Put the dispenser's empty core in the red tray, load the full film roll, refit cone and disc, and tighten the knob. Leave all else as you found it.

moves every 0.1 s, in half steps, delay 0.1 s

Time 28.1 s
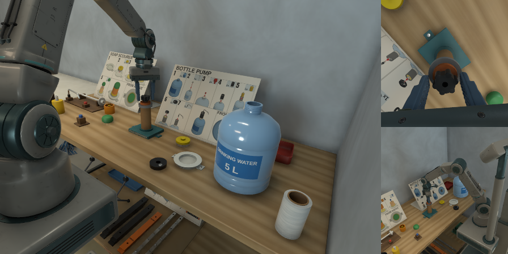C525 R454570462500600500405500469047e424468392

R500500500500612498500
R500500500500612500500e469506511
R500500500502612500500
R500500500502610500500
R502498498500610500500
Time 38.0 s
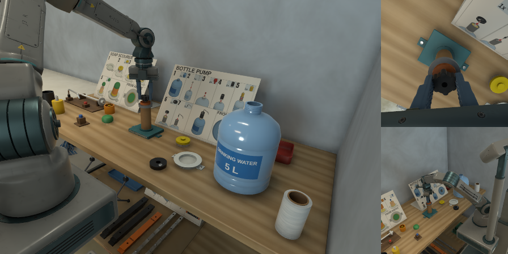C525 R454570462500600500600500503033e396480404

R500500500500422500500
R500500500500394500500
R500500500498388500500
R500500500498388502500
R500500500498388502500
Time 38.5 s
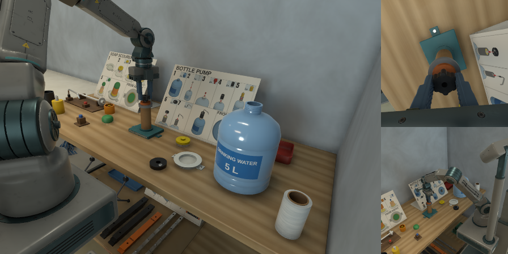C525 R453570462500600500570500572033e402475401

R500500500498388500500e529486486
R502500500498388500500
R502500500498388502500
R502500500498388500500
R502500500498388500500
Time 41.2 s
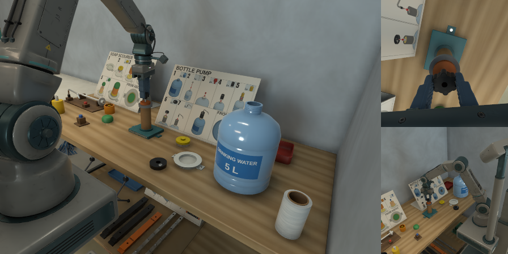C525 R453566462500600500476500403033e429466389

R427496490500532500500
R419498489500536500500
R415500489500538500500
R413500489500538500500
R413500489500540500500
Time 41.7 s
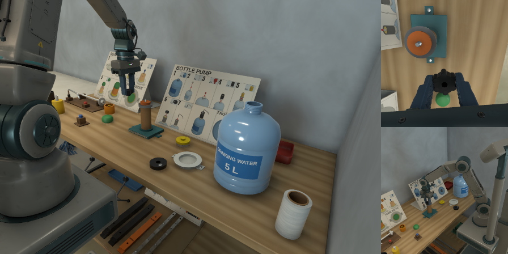C525 R435564459500600500450500413033e421463384

R415500489500540502500
R417504489500538502500
R421510489500538500500
R427518490500538500500
R435528491500540500500
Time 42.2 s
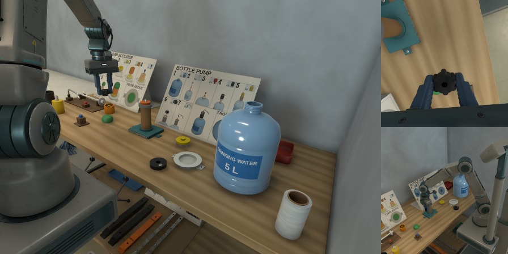C525 R413565456500600500423500436033e413461381

R445544491500540500500e467510513
R452556494500538500500
R464572495500538500500
R476588498502538500500
R488600499502536500500
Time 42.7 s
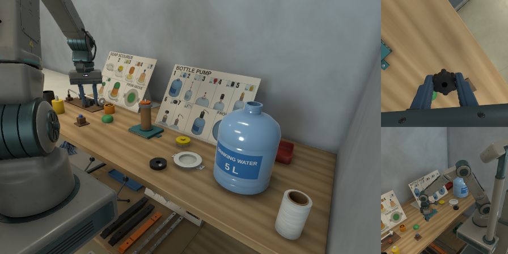C525 R399577454500600499406500467033e405465386

R496602498500534502500
R500590498500528502500
R500572500502522500500
R500550500502514500500
R500532500
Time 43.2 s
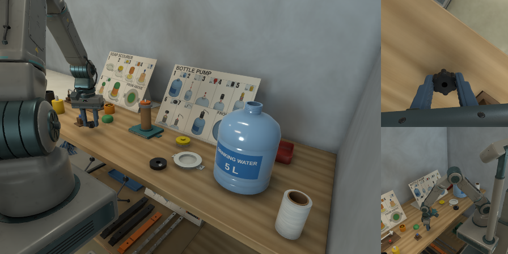C525 R397601454500600500400500494033e400474399

R500516500
R500506500
hold
hold
R500500500
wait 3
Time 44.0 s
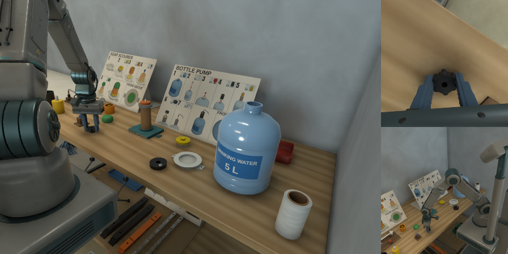C525 R397605454500600500400500497033e400476402

R500500500500500500517
hold
hold
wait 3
R500484500500500500514
R500466500
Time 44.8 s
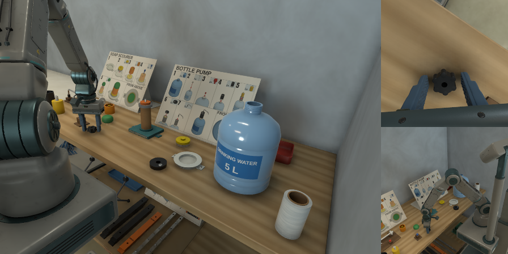C525 R397605454500600500400500497050e400476402

R500442500502502498500
R500424500504504498500
R500408500506508499500
R504398502508510499500
R508394505510512499500
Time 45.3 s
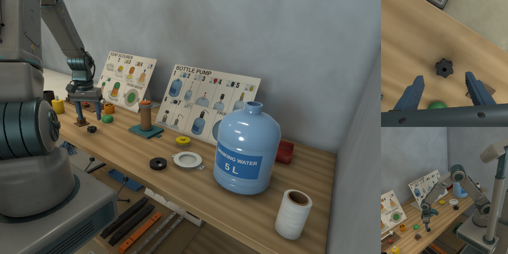C525 R397590454501600503400501500064e401468391

R520396506512512499500
R546410506514514497500
R572430508514514497500
R594458508512514499500
R605478511512514499500
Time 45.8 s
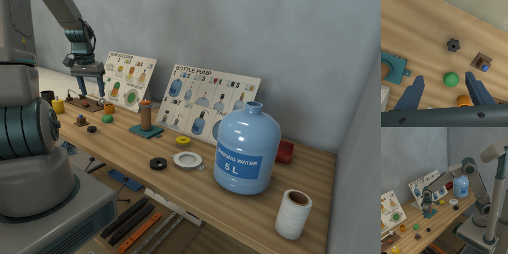C525 R406565456503599514401501511064e407459374

R610492509512514497500
R608498509512512497500
R608502509510512499500
R608502509510512499500
R596506508508510499500
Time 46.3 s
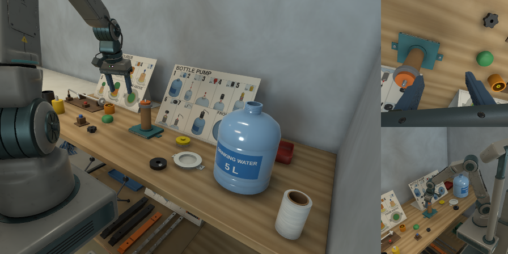C525 R433563459506597524403500523064e415458373

R580510505506506499500
R558510505504502498500
R538508503502502498500
R518504502
R506502501
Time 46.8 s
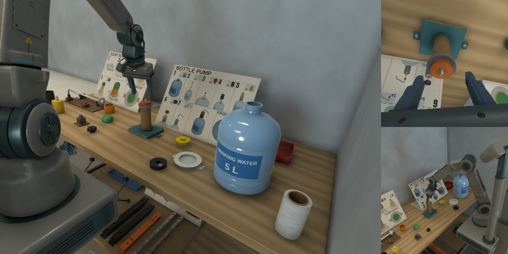C525 R452565460508596528404500528064e420459376

hold
hold
R500510502
R501522506
R503532508e498510526
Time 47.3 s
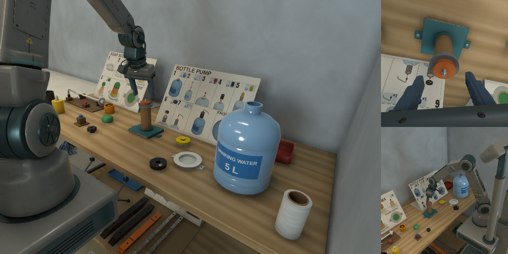C525 R453566461509595528404500529064e420460377

R505534508e497512530
R503530508
R501522506
R502510504
R500504500
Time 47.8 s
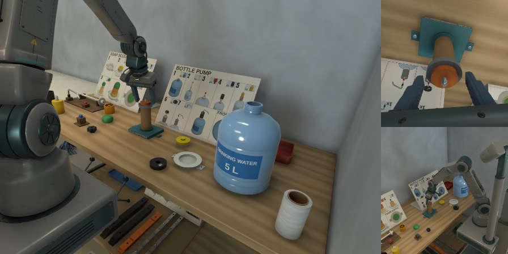C525 R454573463509596528404500529064e420462384

hold
hold
R500498500500500500460
R500498500500500500460
R500500500500500500460
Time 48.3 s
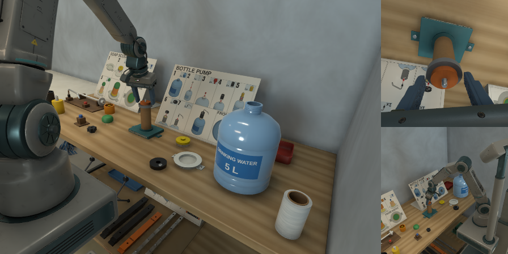C525 R454573463509596528404500529044e420463384

R500500500500500500490
R500498500500500500490
R500484500500500500490
R498468498
R482456495502498500500
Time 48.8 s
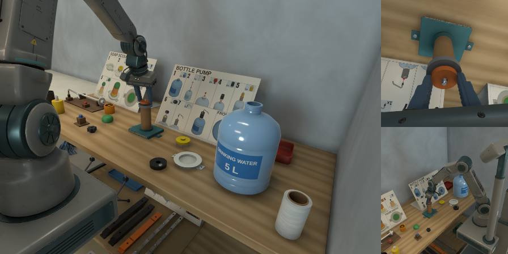C525 R454571463509596528404500529038e420462383

R459456489500494500500
R421470479498490502500
R404490474500488500500
R396508473500486500500
R398518471500486500500
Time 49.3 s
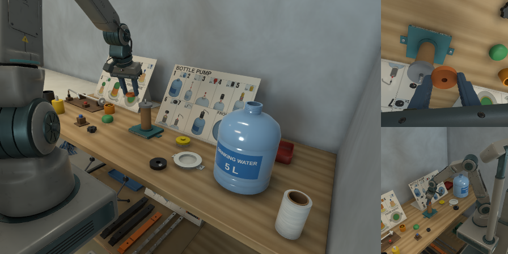C525 R437565458507595529402500522038e416458373

R414546477500486502500
R433574482500486502500
R463596491500486500500
R484604495500488500500
R496606498500490502500
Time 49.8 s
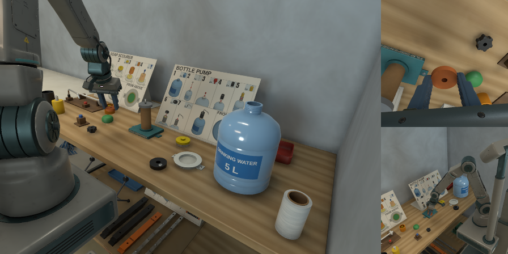C525 R420581453503595530400501509038e411459376

R500602500500492502500
R500584500500492500500
R500564498500494500500
R500544498
R500530500
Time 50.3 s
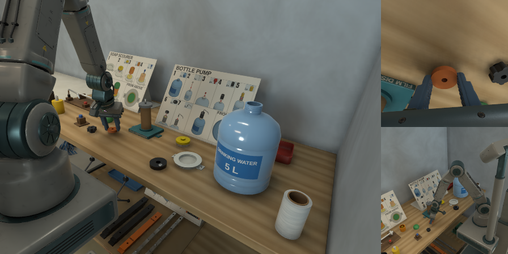C525 R420603453501596529400500503038e417469395

R500514500
hold
hold
R500500500
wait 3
R500500500500500500520
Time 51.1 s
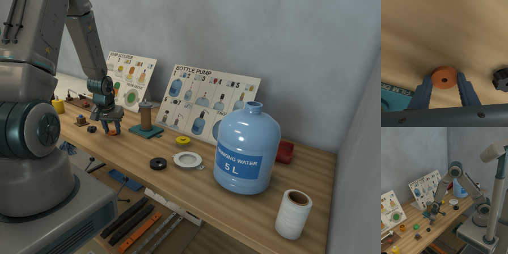C525 R420606453501596530400500503038e418471398

hold
hold
hold
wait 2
R500486496500500500522
R501468492
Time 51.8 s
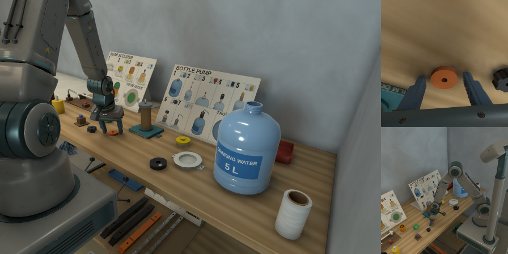C525 R420606453501596529400500503058e418471398

R499444490500502500500
R501424494500506500500
R500408498500508500500
R502398500500512500500
R510394501500514500500
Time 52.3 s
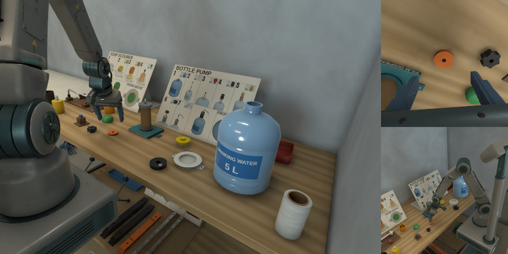C525 R420588452502595530400500507080e413463384

R520398504500514500500
R547414512500514500500
R573436518500516498500
R593464522500514498500
R598486522500512500500
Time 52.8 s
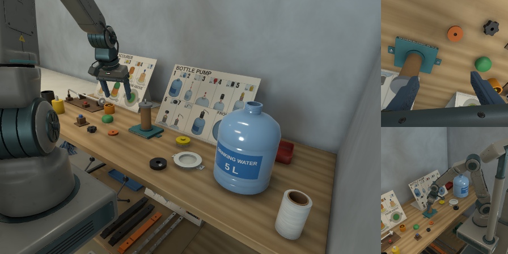C525 R431566454506595529402500520080e414457369

R593498522500510500500
R579502519500510500500
R557500513
R539500509500504500500
R520500504
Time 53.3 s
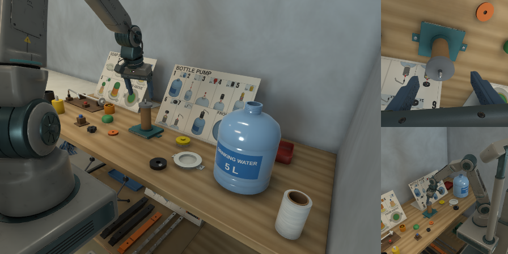C525 R451565459508595529404499528080e419459375

hold
hold
R500512502
R501526508
R503542512
R505546514500502498500
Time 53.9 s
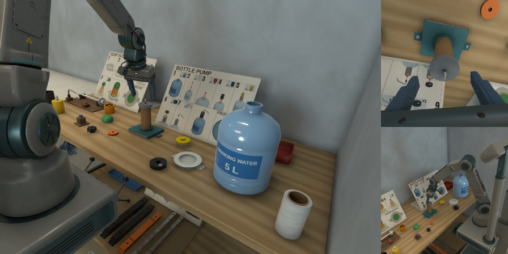C525 R453567460508595529404500528080e420460378

R503540510
R501528508500500500500
R502514504
R502504502
hold
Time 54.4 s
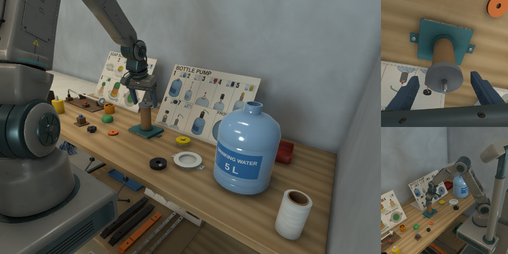C525 R454576463509596528404500529080e421463385

hold
R500500500500500500460
R500500498500500500460
R500500498500500500460
R500500500500500500490
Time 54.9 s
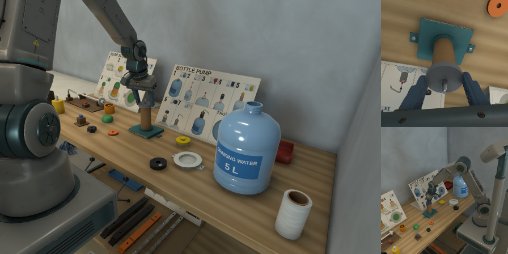C525 R454576463509595528404500529054e421463385

R500490500500500500490
R500474500500500500490
R500454500
R500438500
R493436509
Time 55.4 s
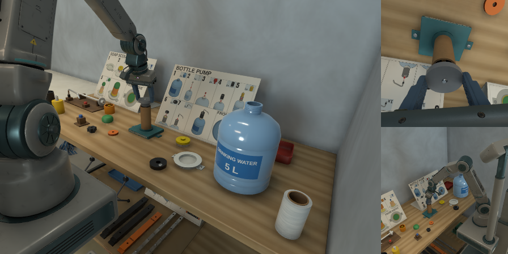C525 R454570463509595529404500529053e420462382

R478446528500496500500
R455466556500492500500e479506516
R442486573500492500500e473518540
R433500585500490500500
R431512587500490500500
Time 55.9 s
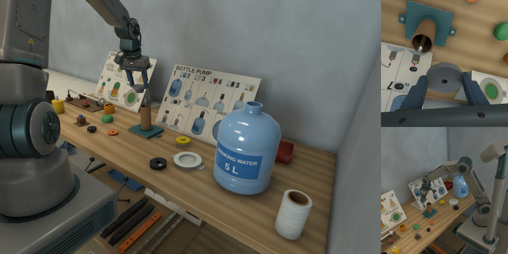C525 R444560474507596528403500524053e416462383

R435532579502488500500
R444558568502488500500
R460582549502488500500
R478600528500490500500
R491606511502492500500
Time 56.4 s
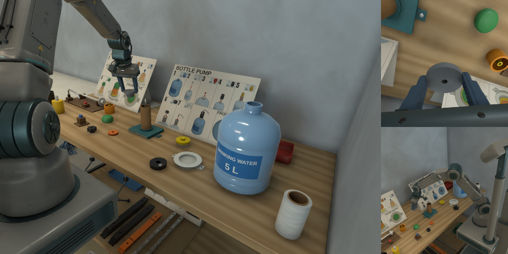C525 R430574492505596529401500514053e411472399

R498606502502492500500
R502596498500494500500
R502578498500496500500
R500556498500496500500
R500538498
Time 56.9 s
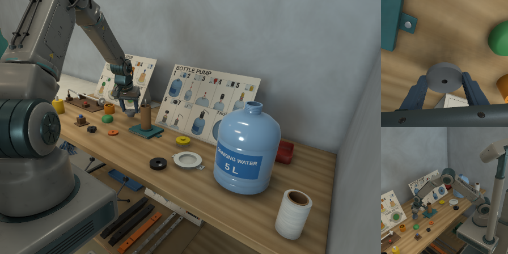C525 R429598493503595530400501509053e414482411

R500522500
hold
hold
R500502498500500500521
hold
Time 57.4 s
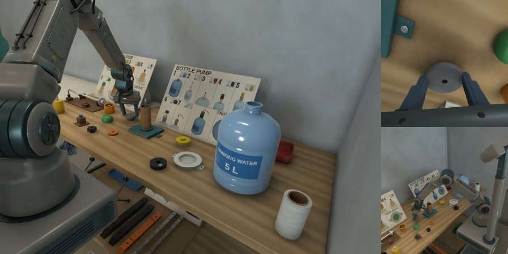C525 R429601493503595530400501508055e415485413

hold
hold
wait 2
R500482496
R499462492
R499436490500504500500
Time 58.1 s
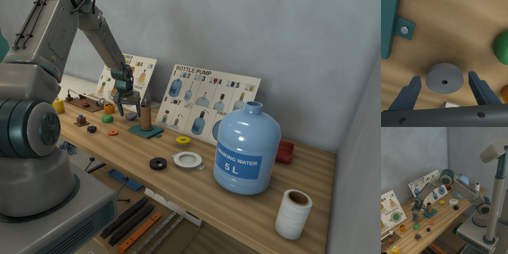C525 R429601492503595530400501508074e415484412

R501418492500506500500
R500402496500508500500
R502392494500508500500e480460452
R511392485498510502500
R523402468498512502500
